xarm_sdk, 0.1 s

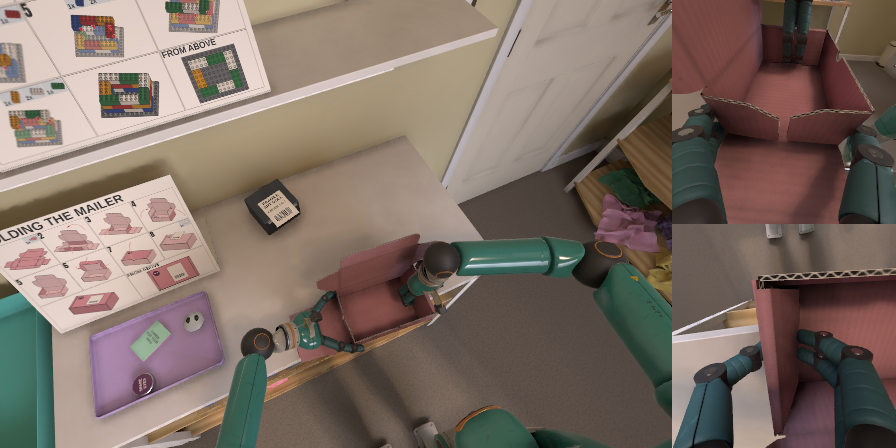R 453 -99 22, 0 1 -100, 8 100 1, 26, tips 0 -22 144, 12 21 146, -12 21 146. L 473 98 27, -2 -90 -44, -100 2 0, 126, tips 0 78 144, 12 -78 145, -12 -76 146. Base. Camera 285 199 891, 45 -19 -87, -41 -91 -1
right.set_servo_cartesian([452.9, -98.6, 22.5, 179.3, 0.1, 175.4])
right.set_gripper_position(174)
right.move_thumb(0.0, -21.7, 144.1)
right.move_index(11.5, 21.2, 145.6)
right.move_middle(-11.5, 21.1, 145.6)
left.set_servo_cartesian([472.7, 98.0, 26.5, 179.5, -64.1, -90.8])
left.set_gripper_position(850)
left.move_thumb(0.0, 78.4, 143.6)
left.move_index(11.5, -78.2, 145.0)
left.move_middle(-11.5, -75.9, 145.6)
base.move(0.0, 0.0, 0.0)

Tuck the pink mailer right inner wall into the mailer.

right.set_servo_cartesian([451.9, -101.7, 21.5, 179.8, 0.1, 175.4])
right.set_gripper_position(68)
right.move_thumb(0.0, -15.7, 143.2)
right.move_index(11.5, 17.0, 144.5)
right.move_middle(-11.5, 16.9, 144.5)
left.set_servo_cartesian([472.9, 97.3, 26.5, 179.5, -64.0, -90.7])
left.move_thumb(0.0, 75.4, 145.2)
left.move_index(11.5, -76.2, 146.0)
left.move_middle(-11.5, -74.6, 146.7)
base.move(0.0, -0.2, 0.0)
